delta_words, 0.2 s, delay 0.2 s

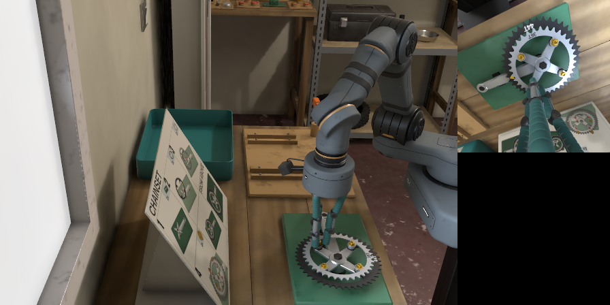R 213 726 907, 0 100 0, 35 0 -94, 16. Base. Camera 799, 1 49 87, 100 -2 0

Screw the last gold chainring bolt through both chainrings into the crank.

R right 0 cw 41 close 16 B500500500
